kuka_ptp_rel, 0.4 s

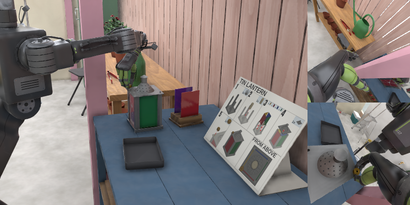R joints 94 7 -104 51 120 -115 -149, 486 -91 989, -1 0 -100, -96 -27 1, 19, tips 15 29 124, 24 64 125, 6 62 124, -10 43 56, -22 42 51. L joints -14 50 59 137 93 -90 86, 328 325 1132, 31 -83 -46, -79 -49 37, 96, tips 15 12 123, 21 -106 124, 4 -106 125, -13 -107 122, -28 -104 102. Torso joints 441. Base. Camera -404 -1237 1427, 63 69 -34, 74 -67 0

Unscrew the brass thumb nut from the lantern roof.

R: PTP_REL {A1 -0.47, A2 11.94, A3 3.00, A4 8.11, A5 11.74, A6 17.24, A7 36.24}
R: GRIP(30.8)
R: SET_thumb({thumb_x -0.1, thumb_y -10.6, thumb_z -0.6})
R: SET_index({index_x 0.1, index_y 6.7, index_z 0.2})
R: SET_middle({middle_x 0.0, middle_y 8.3, middle_z 0.1})
R: SET_ring({ring_x 0.2, ring_y -2.3, ring_z 4.2})
R: SET_little({little_x -0.4, little_y -1.0, little_z 4.1})
L: PTP_REL {A1 0.29, A2 0.63, A3 0.10, A4 -0.15, A5 0.35, A6 -0.09, A7 0.49}
SET_torso({t1 -3.2})
